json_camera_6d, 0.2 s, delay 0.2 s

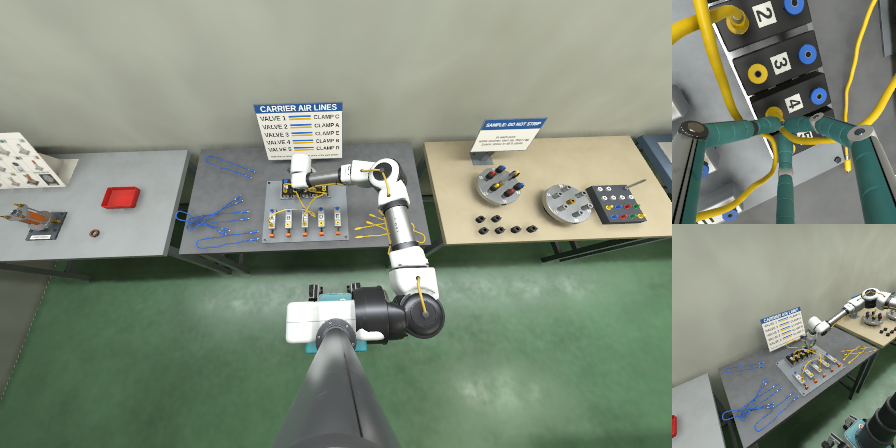R -114 -198 1187, 8 11 99, 72 -69 2, 2, tips 0 -10 198, 6 3 199, -4 4 199. Base. Head -2 69. Camera 1141, 0 -36 -93
{"arm": {"position": [-0.114, -0.198, 1.187], "rotation": [-0.688, -0.712, 0.140, 0.721, -0.692, 0.020], "gripper": 0.002, "thumb": [0.000, -0.010, 0.198], "index": [0.006, 0.003, 0.199], "middle": [-0.004, 0.004, 0.199]}, "base": [0.000, 0.000, 0.000], "head": [-0.037, 1.200]}

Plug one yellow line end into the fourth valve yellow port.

{"arm": {"position": [-0.113, -0.194, 1.197], "rotation": [-0.688, -0.711, 0.146, 0.721, -0.693, 0.022], "gripper": 0.019, "thumb": [0.000, 0.006, 0.193], "index": [-0.017, -0.011, 0.188], "middle": [0.018, -0.010, 0.188]}, "base": [0.000, 0.000, 0.000], "head": [-0.037, 1.200]}
